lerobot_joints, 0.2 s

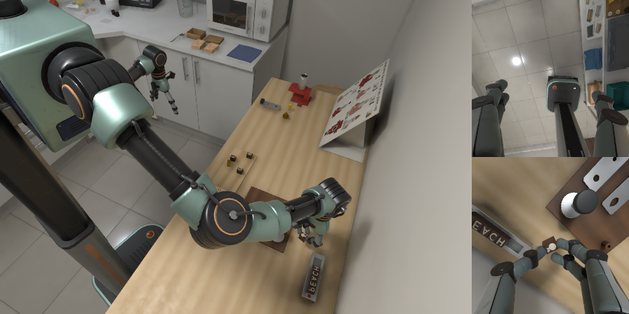R joints -7 61 68 67 -75 -81, 352 -633 981, -1 5 -100, 48 87 4, 10, tips 0 -15 144, 12 17 147, -12 8 144. L joints 11 -9 93 -9 -104 89, 473 185 989, 0 0 -100, 0 -100 0, 126, tips 0 75 145, 12 -74 147, -12 -74 147. Torso joints 932. Base. Camera -92 -688 1789, 51 40 -76, 64 -76 3
{"right_j1.pos": -6.9, "right_j2.pos": 60.6, "right_j3.pos": 68.4, "right_j4.pos": 67.2, "right_j5.pos": -74.5, "right_j6.pos": -81.5, "right_grip.pos": 8, "right_thumb_x.pos": 0.0, "right_thumb_y.pos": -15.1, "right_thumb_z.pos": 144.3, "right_index_x.pos": 11.5, "right_index_y.pos": 16.9, "right_index_z.pos": 147.5, "right_middle_x.pos": -11.5, "right_middle_y.pos": 7.8, "right_middle_z.pos": 143.9, "left_j1.pos": 10.8, "left_j2.pos": -8.9, "left_j3.pos": 93.3, "left_j4.pos": -8.9, "left_j5.pos": -104.1, "left_j6.pos": 89.5, "left_grip.pos": 100, "left_thumb_x.pos": 0.0, "left_thumb_y.pos": 75.1, "left_thumb_z.pos": 145.4, "left_index_x.pos": 11.5, "left_index_y.pos": -74.1, "left_index_z.pos": 146.5, "left_middle_x.pos": -11.5, "left_middle_y.pos": -74.1, "left_middle_z.pos": 146.5, "t1.pos": 931.6, "forward.pos": 0.0, "left.pos": 0.0, "turn_left.pos": 0.0}

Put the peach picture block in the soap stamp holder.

{"right_j1.pos": -2.6, "right_j2.pos": 60.5, "right_j3.pos": 56.9, "right_j4.pos": 68.0, "right_j5.pos": -74.3, "right_j6.pos": -106.7, "right_grip.pos": 0, "right_thumb_x.pos": 0.0, "right_thumb_y.pos": -7.3, "right_thumb_z.pos": 141.3, "right_index_x.pos": 11.5, "right_index_y.pos": 4.9, "right_index_z.pos": 143.0, "right_middle_x.pos": -11.5, "right_middle_y.pos": 8.5, "right_middle_z.pos": 143.3, "left_j1.pos": 10.8, "left_j2.pos": -8.8, "left_j3.pos": 93.3, "left_j4.pos": -8.9, "left_j5.pos": -104.1, "left_j6.pos": 89.5, "left_grip.pos": 100, "left_thumb_x.pos": 0.0, "left_thumb_y.pos": 75.2, "left_thumb_z.pos": 145.4, "left_index_x.pos": 11.5, "left_index_y.pos": -74.1, "left_index_z.pos": 146.5, "left_middle_x.pos": -11.5, "left_middle_y.pos": -74.1, "left_middle_z.pos": 146.5, "t1.pos": 931.6, "forward.pos": 0.0, "left.pos": -0.1, "turn_left.pos": 0.0}
